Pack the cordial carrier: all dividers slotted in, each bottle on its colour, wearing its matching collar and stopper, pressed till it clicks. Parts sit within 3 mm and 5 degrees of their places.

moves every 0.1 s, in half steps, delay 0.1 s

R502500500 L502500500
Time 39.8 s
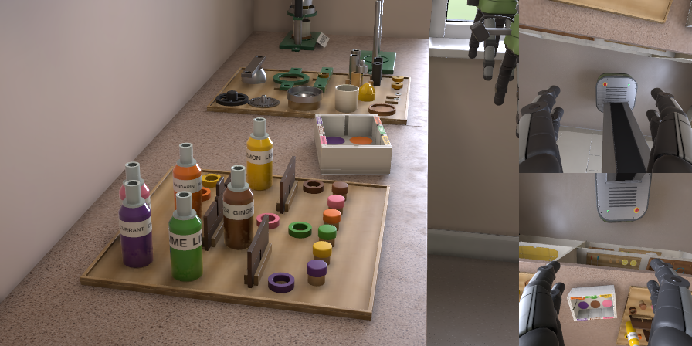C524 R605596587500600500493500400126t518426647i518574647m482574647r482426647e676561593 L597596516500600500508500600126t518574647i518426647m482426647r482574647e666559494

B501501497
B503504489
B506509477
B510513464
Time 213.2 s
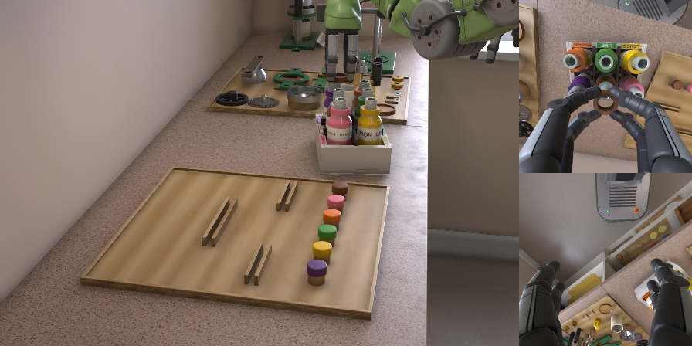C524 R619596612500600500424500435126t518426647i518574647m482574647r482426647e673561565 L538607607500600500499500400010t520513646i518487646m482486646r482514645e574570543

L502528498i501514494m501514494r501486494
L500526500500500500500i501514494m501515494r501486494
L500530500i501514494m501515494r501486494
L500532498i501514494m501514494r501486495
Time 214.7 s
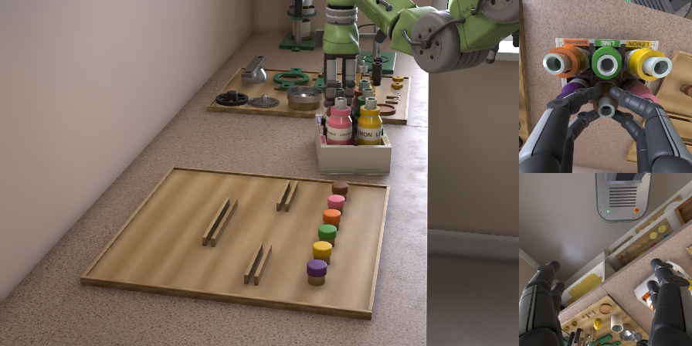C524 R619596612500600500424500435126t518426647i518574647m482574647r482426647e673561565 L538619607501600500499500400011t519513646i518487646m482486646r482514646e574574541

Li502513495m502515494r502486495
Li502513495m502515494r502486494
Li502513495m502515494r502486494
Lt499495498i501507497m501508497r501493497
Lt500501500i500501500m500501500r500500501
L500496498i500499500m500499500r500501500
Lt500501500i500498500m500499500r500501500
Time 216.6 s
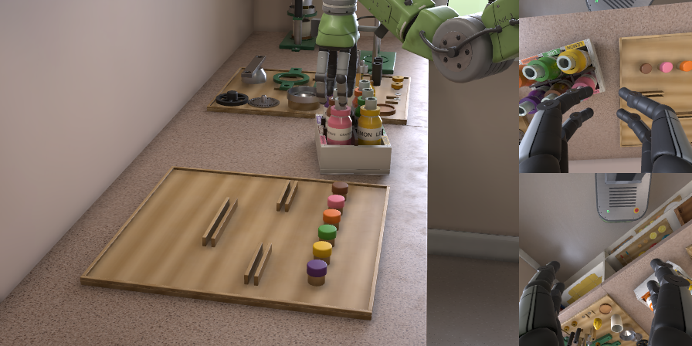C524 R619596612500600500424500435126t518426647i518574647m482574647r482426647e673561565 L533610579500600500467500406036t518526646i518474646m482474647r482526647e579573524

L493550423500538500500
L492556427500538502500
L492562429498536502500
L492566431498530502500
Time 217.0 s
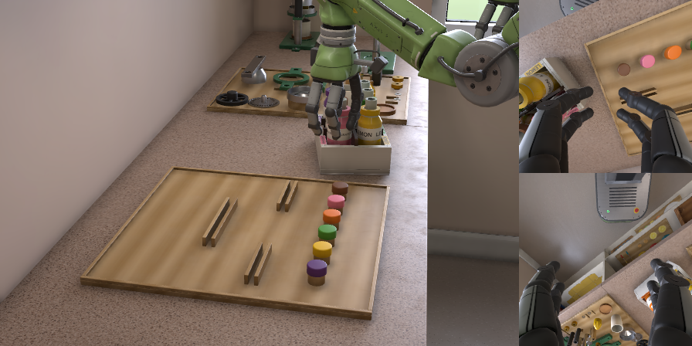C524 R619596612500600500424500435126t518426647i518574647m482574647r482426647e673561565 L532619565500600501445501416036t518526646i518474646m482474647r482526647e585578513

L495566446500520500500
L498556470
L501538488
hold
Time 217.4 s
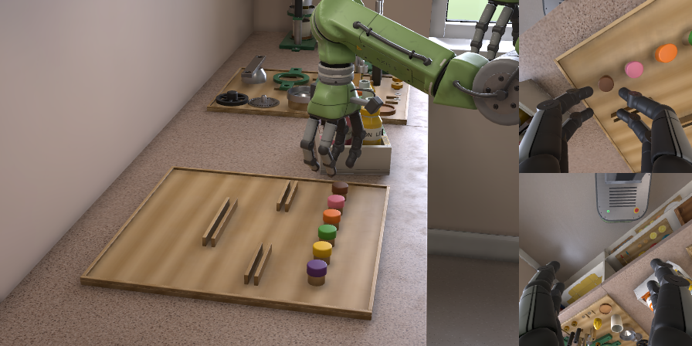C524 R619596612500600500424500435126t518426647i518574647m482574647r482426647e673561565 L531633554501600500433501426036t518526646i518474646m482474647r482526647e590583507

hold
L500498500
hold
L500508498
L500526498
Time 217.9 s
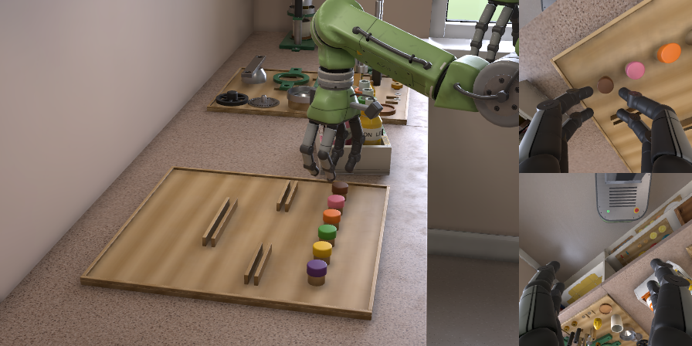C524 R619596612500600500424500435126t518426647i518574647m482574647r482426647e673561565 L531634554500600500433500426036t518526646i518474646m482474647r482526647e590583507

L502538500
L502536500
L502526500
hold
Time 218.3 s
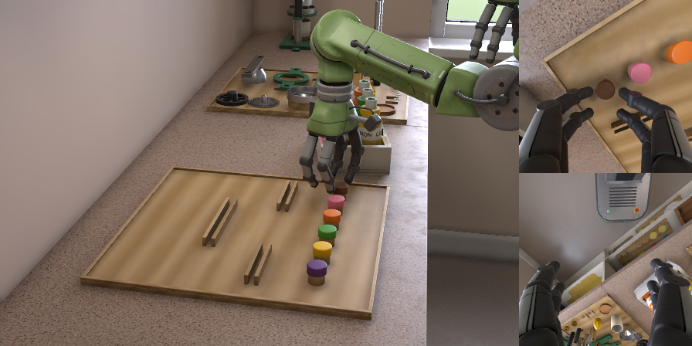C524 R619596612500600500424500435126t518426647i518574647m482574647r482426647e673561565 L531640554501600500433500426036t518526646i518474646m482474647r482526647e590585507

hold
hold
hold
Lt500498500i500502500m500503500r500497500
Lt500492500i500508500m500509500r500492500
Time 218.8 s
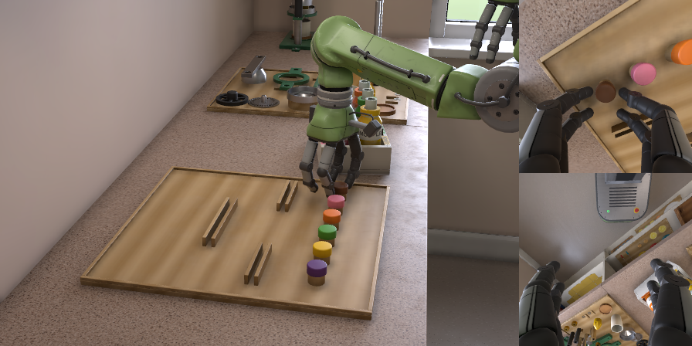C524 R619596612500600500424500435126t518426647i518574647m482574647r482426647e673561565 L531642554500600500433500426036t518526646i518474646m482474647r482526647e591585507

Lt500488500i500511500m500512500r500488500
Lt500497500i500502500m500502500r500498500
Lt500487495i500520492m500519492r500481492
L502500498t500470483i500544473m500540474r500460474
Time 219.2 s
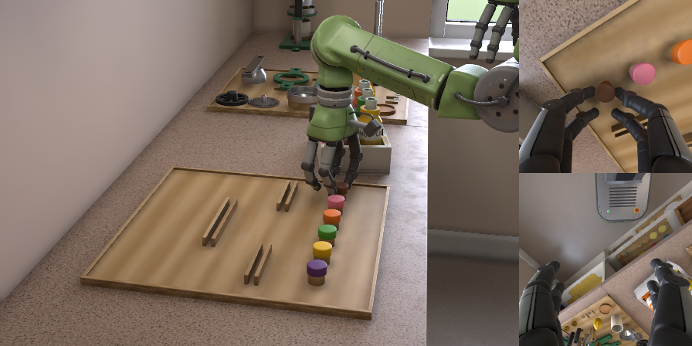C524 R619596612500600500424500435126t518426647i518574647m482574647r482426647e673561565 L530642554500600500433500426025t518520647i518479647m482483646r482517646e591585507

Lt500457469i500556451m500550454r500449454
Lt500458469i500556451m500541461r500459461
L502496498t501457468i500558449m500542461r500458461
L502480500t501458470m500542462
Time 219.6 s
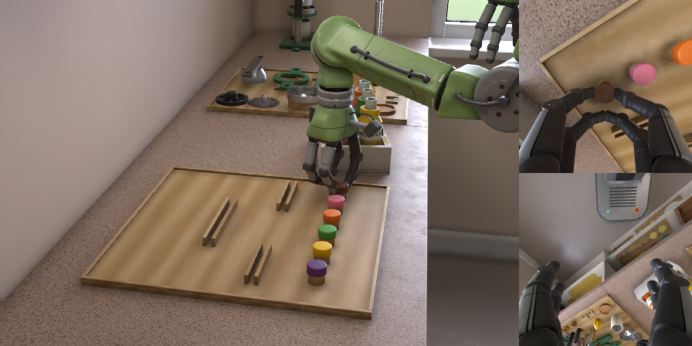C524 R619596612500600500424500435126t518426647i518574647m482574647r482426647e673561565 L531642554500600500433500426020t518517645i518480646m482496640r482504640e591585506

L502460504i500558448
L503438522500498500500
L504424540500496500500
L504418560500490500500
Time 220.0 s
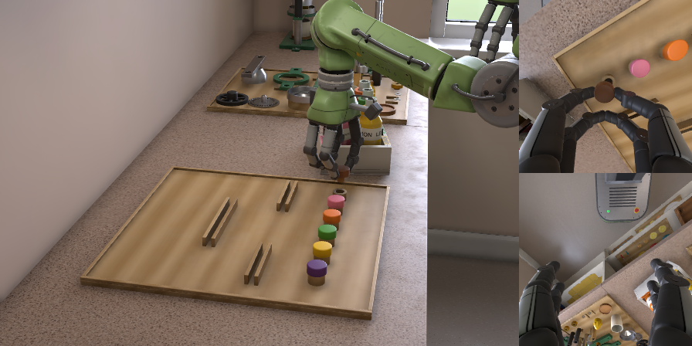C524 R619596612500600500424500435126t518426647i518574647m482574647r482426647e673561565 L531633557500600500434500425020t519516645i518480646m482496640r482504640e590584508

L505420574500486500500
L505422582500482500500
L505424584500480500500
L505428584500480498500
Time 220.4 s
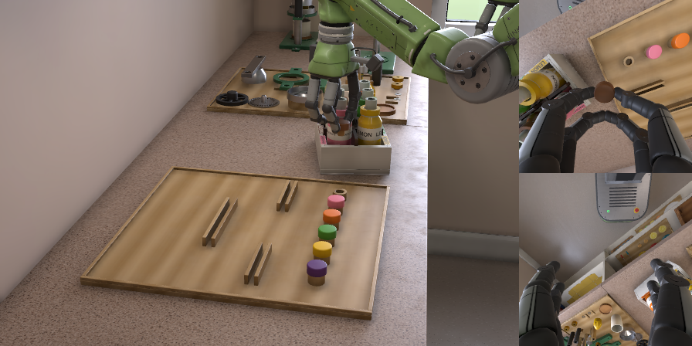C524 R619596612500600500424500435126t518426647i518574647m482574647r482426647e673561565 L531619570500600500441500420020t519516645i518480646m482496640r482504640e582578517

L507430587500480498500
L508434591500480500500
L508440593502482500500
L509452589502486500500
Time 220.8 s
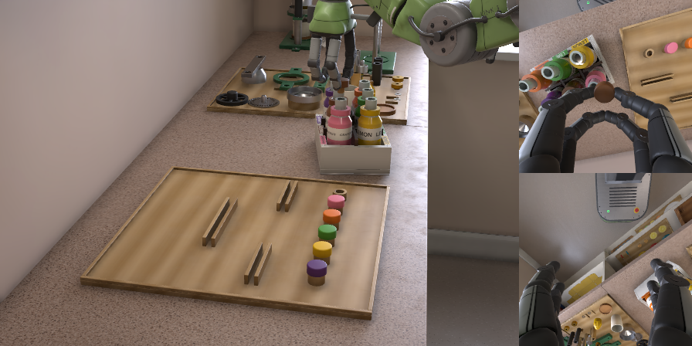C524 R619596612500600500424500435126t518426647i518574647m482574647r482426647e673561565 L532603591500600499454499411020t519516645i518480646m482496640r482504640e575569531

L509466581502488500500
L508494561
L506518540
L503536518
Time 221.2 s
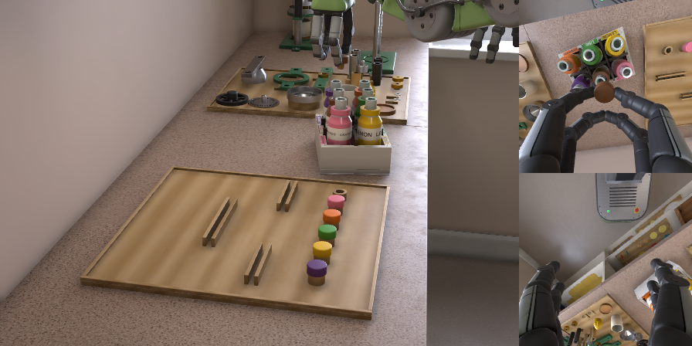C524 R619596612500600500424500435126t518426647i518574647m482574647r482426647e673561565 L533599606500600499461499408020t519516645i518480646m482496640r482504640e571563544

L502536504
L502524496
L500508496
hold
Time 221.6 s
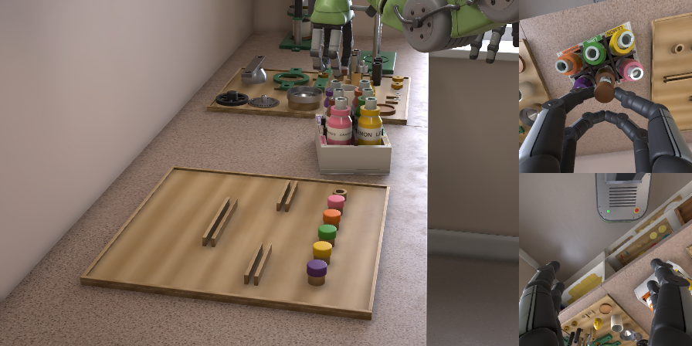C524 R619596612500600500424500435126t518426647i518574647m482574647r482426647e673561565 L534605608500600500461500408020t519516645i518480646m482496640r482504640e571567545

hold
L500508498
L498518498
L498524496500500498500
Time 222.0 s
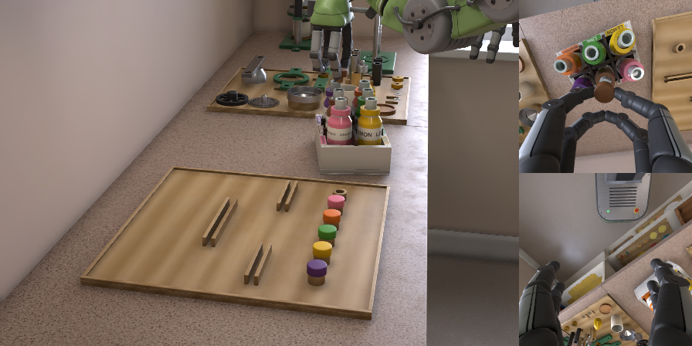C524 R619596612500600500424500435126t518426647i518574647m482574647r482426647e673561565 L533606608500600500460500408020t519516645i518480646m482496640r482504640e571568545

L500522496
L500520498
L502518498
L502520498
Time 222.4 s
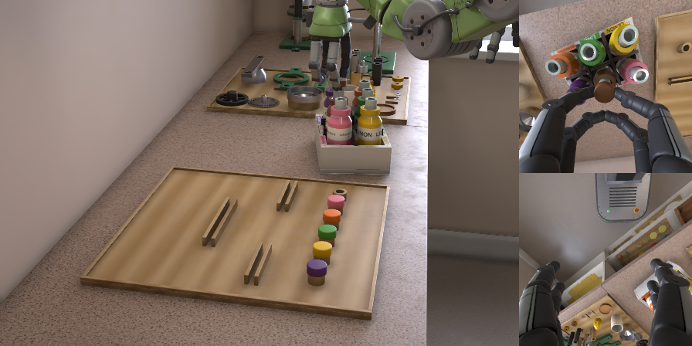C524 R619596612500600500424500435126t518426647i518574647m482574647r482426647e673561565 L533611608501600500460501408020t519516645i518480646m482496640r482504640e571570544

L502520496
L502520494
L502526492
L502526494t499459472i501558449m500542461
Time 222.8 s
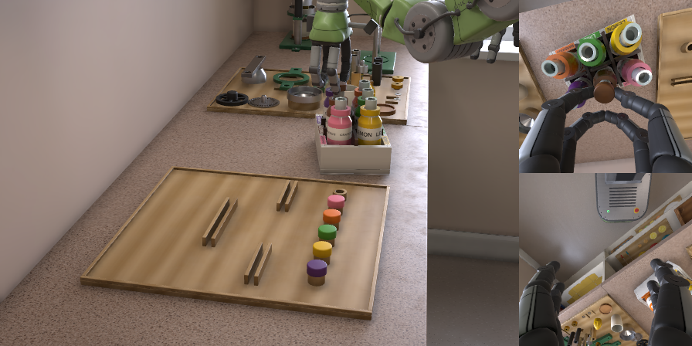C524 R619596612500600500424500435126t518426647i518574647m482574647r482426647e673561565 L533613608501600501460501408020t519516644i518480645m482496640r482504640e571571544

Lt500458470i500559451
hold
hold
L502514496t500476488i500537482m500525484r500475484
L502508496t499500500i500501500m500501500r500499500
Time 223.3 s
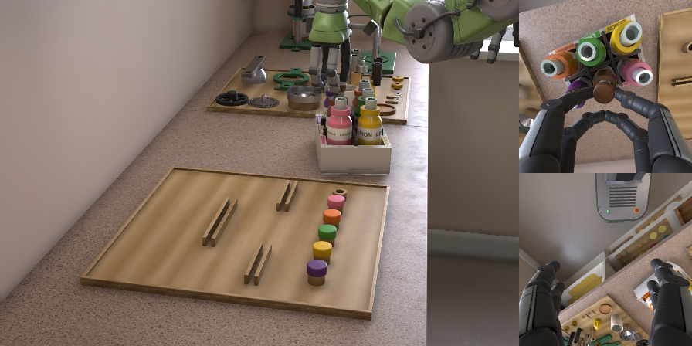C524 R619596612500600500424500435126t518426647i518574647m482574647r482426647e673561565 L533614608501600501460502408020t519516644i518479644m482496640r482504640e571571544

L502508496t499501500i500500501m500499500r500501500
Lt500501500i500499500
Lt500501500i500499500m500500499r500500499
L502498496t500501500m500499500r500501500
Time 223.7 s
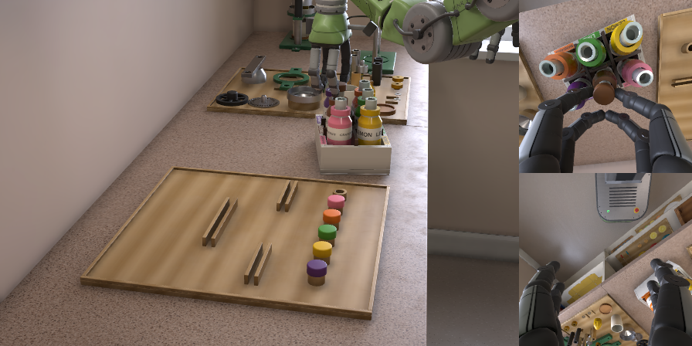C524 R618596612500600500424500435126t518426647i518574647m482574647r482426647e673561565 L533614608502600500460501408026t518519645i518477646m482493641r482507641e571571544

L502486496t500502500i500499500m500499500
L500474496
L500460498t500500499
L500452498t500498500
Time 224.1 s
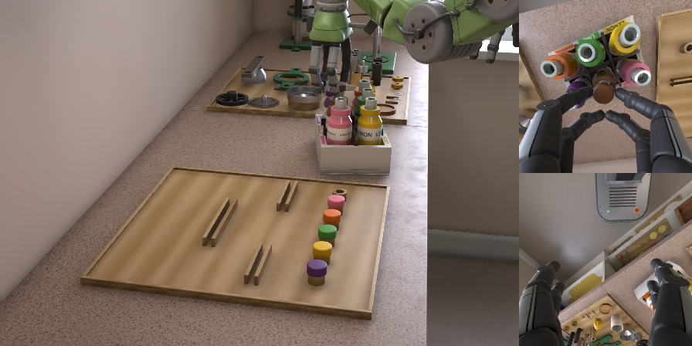C524 R619596612500600500424500435126t518426647i518574647m482574647r482426647e673561565 L533612608501600500460501408029t518521645i518475646m482492641r482508641e571571544

L500456500500500502500t500499500m500497500r500503500
L502468498t500502501m500489503r500511503
Re498502502 L502484498t500504502i500501501m500487504r500513504e500482502
Lt500504502m500489504r500511504
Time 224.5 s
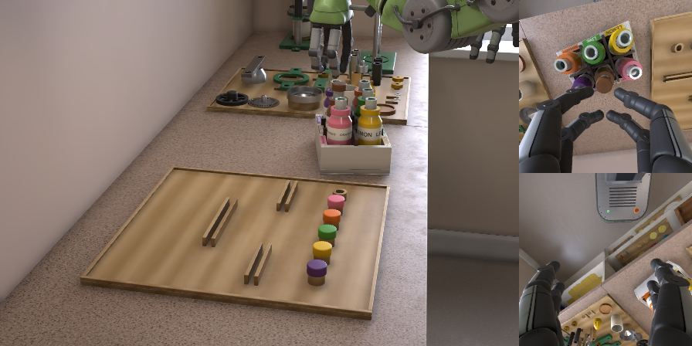C524 R619596612500600500424500435126t518426647i518574647m482574647r482426647e673561565 L533604608500600500460500408029t518520644i518475646m482488642r482511642e571567545

L500498498m500493502r500507502
Lm500496501r500504501
Lt500501500r500503501 B500499501
B500494510
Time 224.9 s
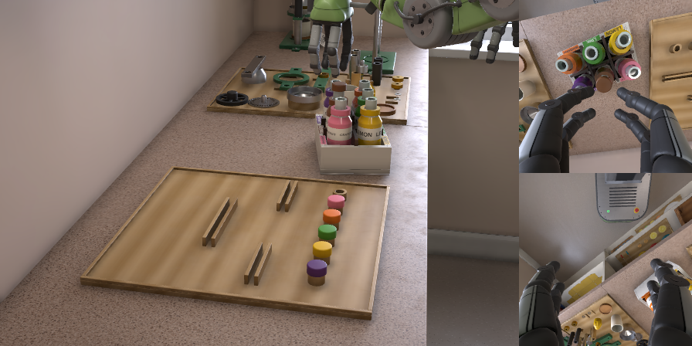C524 R619596612500600500424500435126t518426647i518574647m482574647r482426647e673561565 L533603608500600500460500408032t518523646i518476647m482477646r482523646e571565545

L502498498m500499501 B501484527
B503473546
B504464559
B505461563
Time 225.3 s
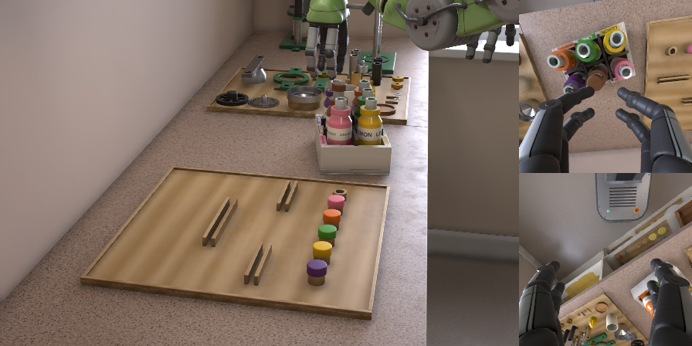C524 R615596613500600500429500430126t518426647i518574647m482574647r482426647e674561571 L531603603500600501467501406032t518524646i518476647m482476647r482524647e573565544

B504464559
B503471548
B502481532
hold
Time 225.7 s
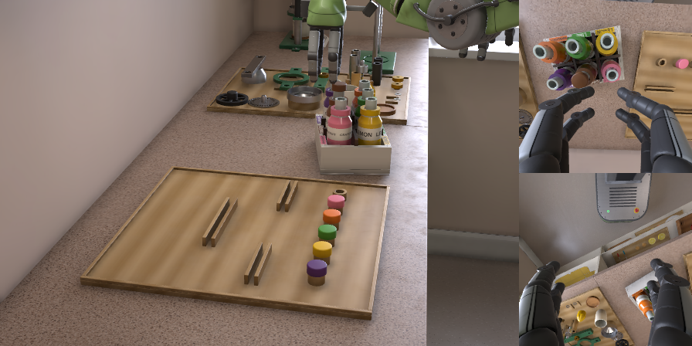C524 R612596619500600499440499420126t518426647i518574647m482574647r482426647e674561585 L530603596500600500481500402032t518524646i518476647m482476647r482524647e580565542

hold
hold
hold
hold
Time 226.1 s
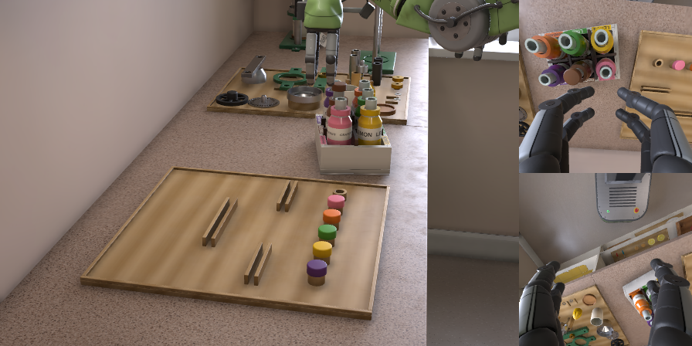C524 R609596619500600500443500418126t518426647i518574647m482574647r482426647e674561587 L528604593500600500485500401032t518524646i518476647m482476647r482524647e580565542

hold
hold
hold
hold
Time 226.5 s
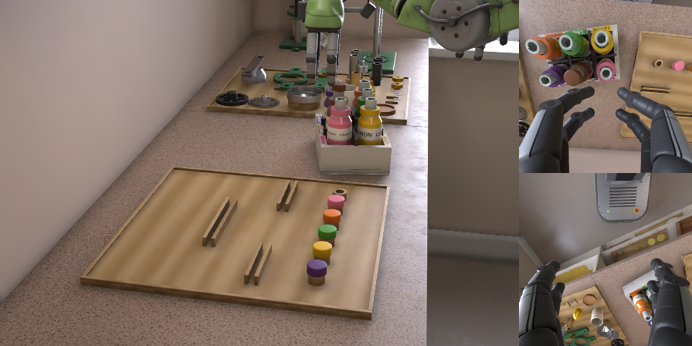C524 R610596620500600500443500418126t518426647i518574647m482574647r482426647e674561587 L528603594500600500485500401032t518524646i518476647m482476647r482524647e580565542

hold
L499502480t500501500i500498500m500499500r500501500
L496504460t500502500m500498500r500502500
L492512431500496500500
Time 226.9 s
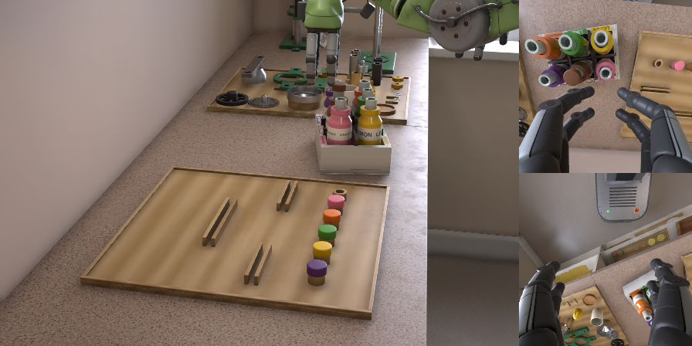C524 R610596619500600500443500418126t518426647i518574647m482574647r482426647e674561587 L528604592500600500485500401033t518524646i518476647m482475647r482524647e581566541

L488516409500494500500
L486522395500490500500
L485522391500488500500
L487524389498486500500
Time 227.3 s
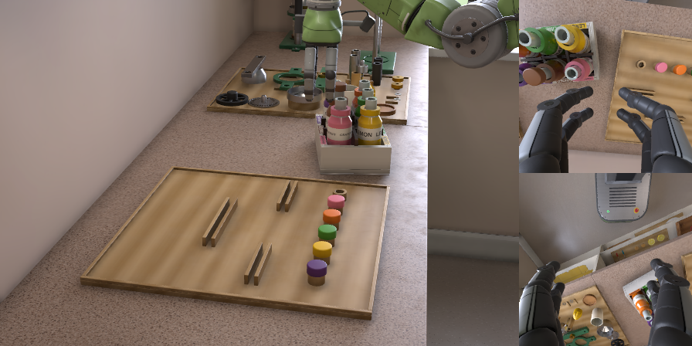C524 R610596619500600500443500418126t518426647i518574647m482574647r482426647e674561587 L526607576500600501489501401036t518526646i518474647m482474647r482526647e584570531

L487522391498484500500
L487520391498484500500
L487520391498484500500
L487520391498484500500
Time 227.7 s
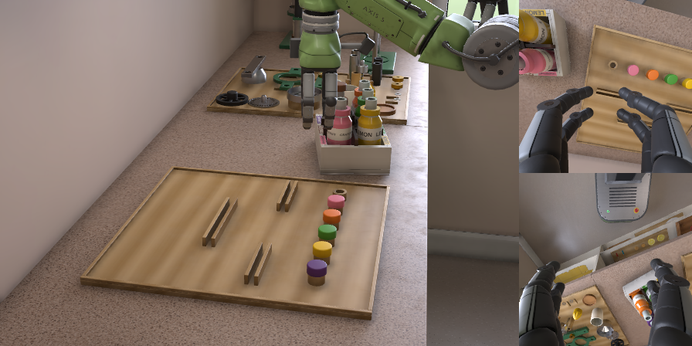C524 R610596619500600500443500418126t518426647i518574647m482574647r482426647e674561587 L523612553500600501500501400036t518526646i518474647m482474647r482526647e588574521

L489520391498484500500
L489518389498484500500
L489518389498484500500
L487518391500484500500
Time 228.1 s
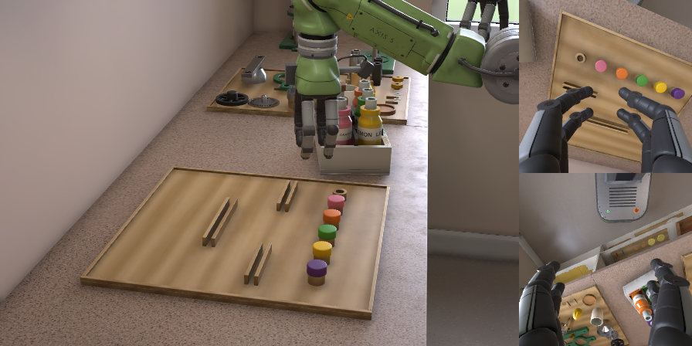C524 R610596619500600500443500418126t518426647i518574647m482574647r482426647e674561587 L521615533500600501510501400036t518526646i518474647m482474647r482526647e592577513

L487518391498484502500
L487520391498484502500
L489522391498486500500
L489524393498486500500
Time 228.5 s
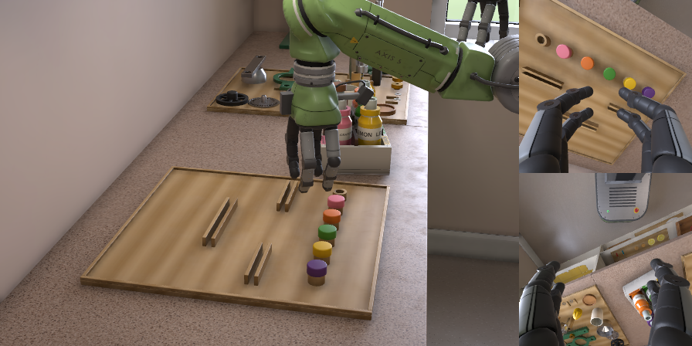C524 R610596619500600500443500418126t518426647i518574647m482574647r482426647e674561587 L518620508500600501522501403036t518526646i518474647m482474647r482526647e592579507

L488528397498488500500
L490538409498492502500
L492546427
L497544456
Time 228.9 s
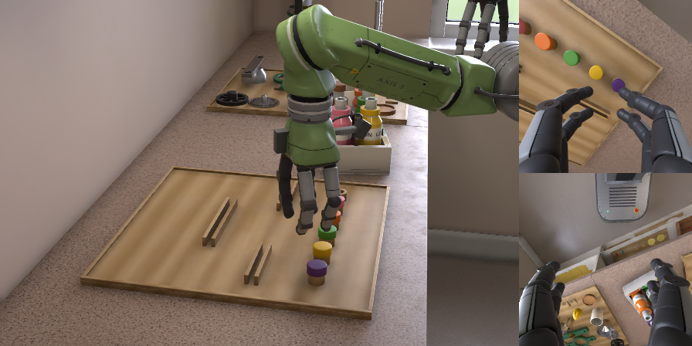C524 R610596619500600500443500418126t518426647i518574647m482574647r482426647e674561588 L515626487501600501530501405036t518526646i518474647m482474647r482526647e589579502

L499536482
L502522498
L504508502500498500500
hold
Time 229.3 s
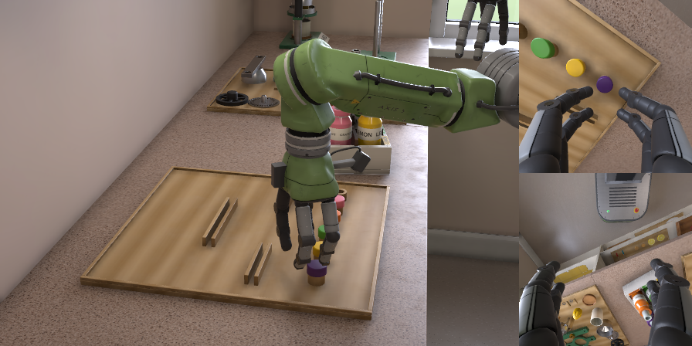C524 R609596619500600500443500418126t518426647i518574647m482574647r482426647e674561588 L515634481500600500530500405036t518526646i518474647m482474647r482526647e589581500

hold
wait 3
L502496502
hold
hold
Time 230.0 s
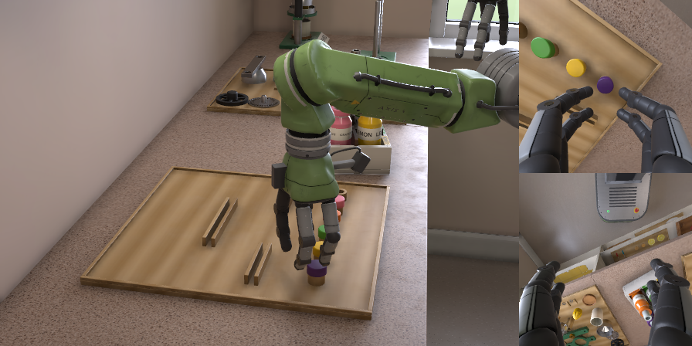C524 R610596619500600500443500418126t518426647i518574647m482574647r482426647e674561588 L515634481500600500531500405036t518526646i518474647m482474647r482526647e589581500

hold
L502516502e502514500
L504534502
L504540502
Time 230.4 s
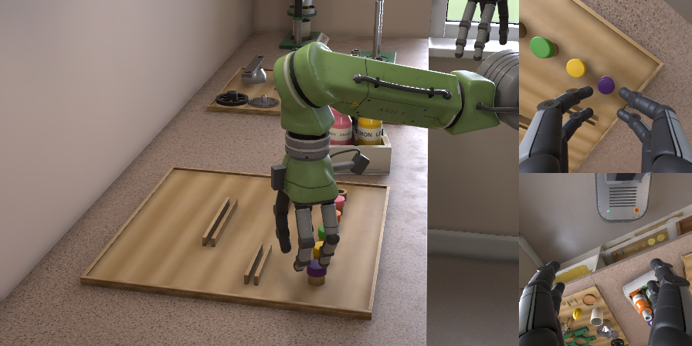C524 R610596619500600500443500418126t518426647i518574647m482574647r482426647e674561588 L515637482500600500531500405036t518526646i518474647m482474647r482526647e589582500

L502528500
L502518500
hold
hold
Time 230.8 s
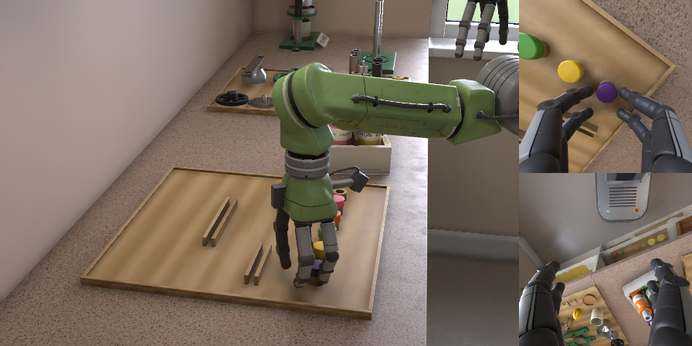C524 R609596619500600500443500418126t518426647i518574647m482574647r482426647e674561588 L515642482501600500531500405036t518526646i518474647m482474647r482526647e589584500

hold
Lt500495500i500506500m500506500r500494500
Lt500489500i500511500m500512500r500489500
Lt500489500i500512500m500512500r500488500
Lt500496498i500507497m500508497r500493497
Lt500478489i500532483m500529484r500472484
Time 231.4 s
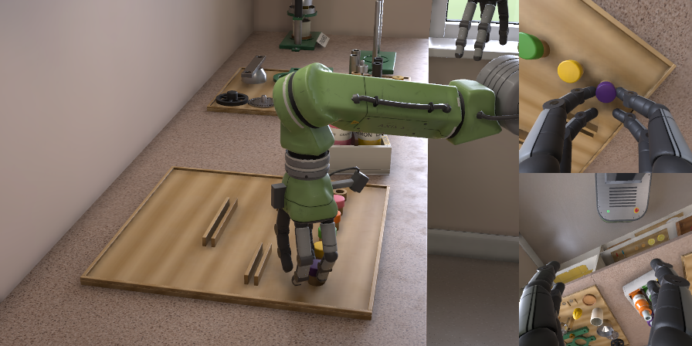C524 R610596619500600500443500418126t518426647i518574647m482574647r482426647e674561588 L515642482500600500531500405024t518520647i518480648m482483647r482517647e589584500

Lt500463476i500550461m500545464r500456465
Lt500457468i500555450m500543458r500457459
Lt500458469i500555451m500540462r500460464
L502488500t501456469i500557450m500541462r500459464
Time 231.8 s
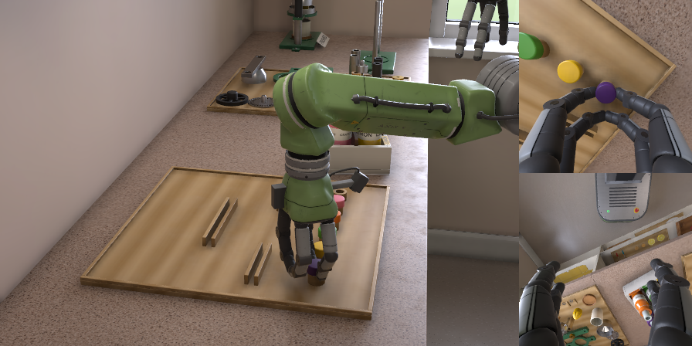C524 R610596619500600500443500418126t518426647i518574647m482574647r482426647e674561588 L515642482500600500531500405020t518518645i518482645m482496640r482505639e589584500

L502470502t501457470i500557449
L505454514
L508450537500502500500
L510452563500504500500
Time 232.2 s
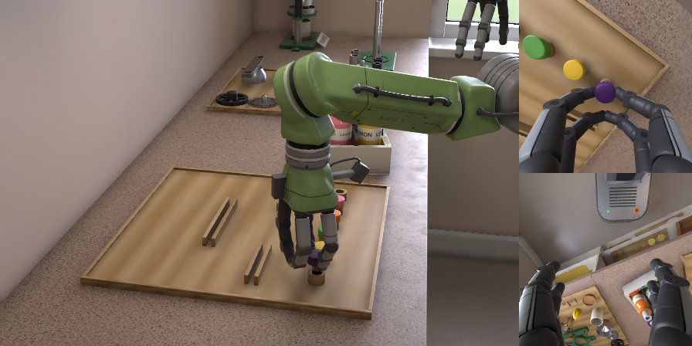C524 R610596619500600500443500418126t518426647i518574647m482574647r482426647e674561588 L515639482500600500531500405020t519518645i518481645m482496640r482504640e589583501

L513456587500506500500
L516458601500510500500
L516458605500516500500
L516460605502520500500
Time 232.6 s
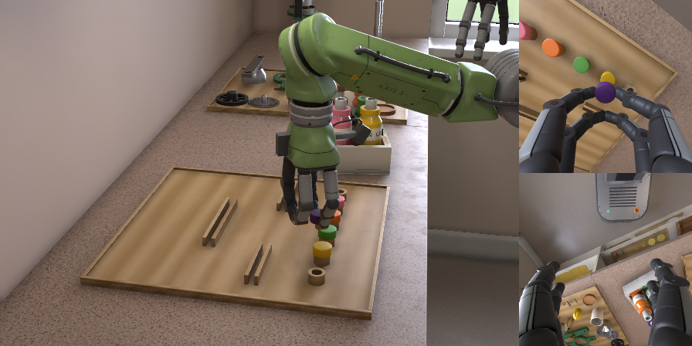C524 R610596619500600500443500418126t518426647i518574647m482574647r482426647e674561588 L517628499500600500527500404020t519518645i518481645m482496640r482504640e592582505

L516462605502522500500
L516462605502522498500
L515464607500522498500
L517464607500522500500
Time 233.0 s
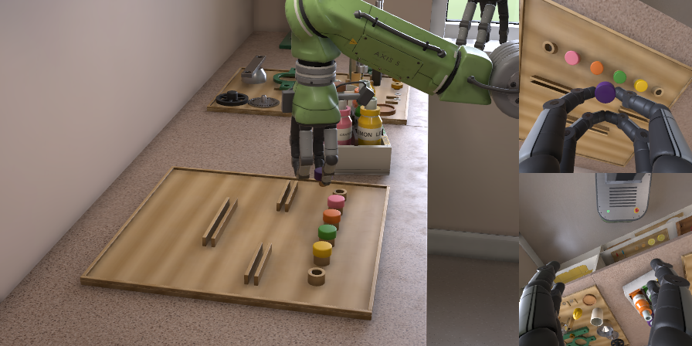C524 R610596619500600500443500418126t518426647i518574647m482574647r482426647e674561588 L519620520500600500512500401020t519518645i518481645m482496640r482504640e592580510

L517466607502524500500
L517468607502524500500
L517468607502524500500
L519468607502524500500
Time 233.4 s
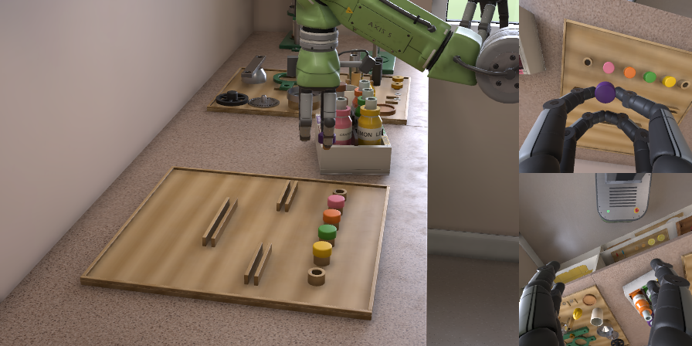C524 R610596619500600500443500418126t518426647i518574647m482574647r482426647e674561587 L522614543500600499496499400020t519518645i518481645m482496640r482504640e590577517

L520468605502522498500
L517468607502522500500
L517470607502524500500
L519470607502524500500
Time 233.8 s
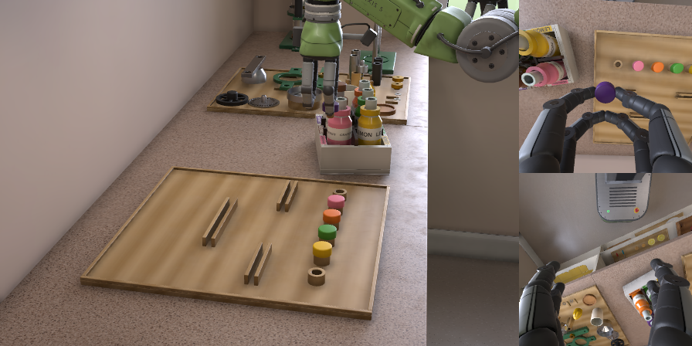C524 R610596619500600500443500418126t518426647i518574647m482574647r482426647e674561587 L525607565500600499480499402020t519518645i518481645m482496640r482504640e586572526

L520472605502522500500
L520472605502522500500
L519472607502524500500
L519472607502522500500
